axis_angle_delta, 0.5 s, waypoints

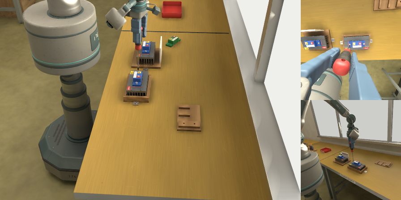R 413 -287 1011, -4 4 -100, -32 -95 -3, 31. Base. Camera 580 -1503 1666, -8 78 -62, 100 9 -1

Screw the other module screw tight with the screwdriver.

position: -0.1 -0.4 1.8; rotation: 0.00 0.01 1.00 15.4; gripper: 0.0
base: 0.0 0.0 0.0
